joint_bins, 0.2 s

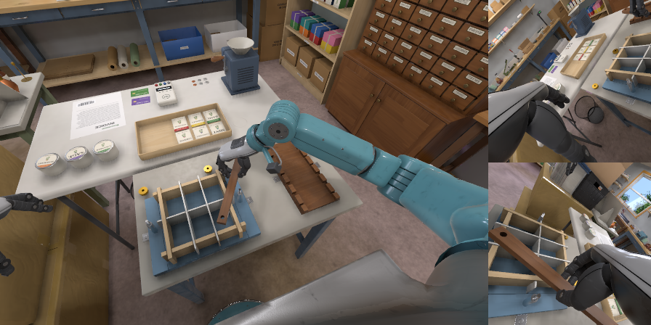R joints 41 38 -44 110 56 -69 -7, 461 -125 141, 0 0 -100, 56 83 0, 17, tips 15 30 124, 24 62 125, 6 63 125. L joints 13 34 12 132 47 -98 0, 413 313 218, 1 0 -100, -94 34 0, 96, tips 15 12 123, 21 -106 124, 4 -106 125. Torso joints 322. Base. Camera 133 -27 621, 58 -22 -79, -36 -93 0

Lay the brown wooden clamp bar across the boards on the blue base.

123 117 125 140 92 118 172 7 128 128 128 128 128 128 128 128 128 128 128 128 128 128 128 128 255 128 128 128 128 128 128 128 128 128 128 128 128 128
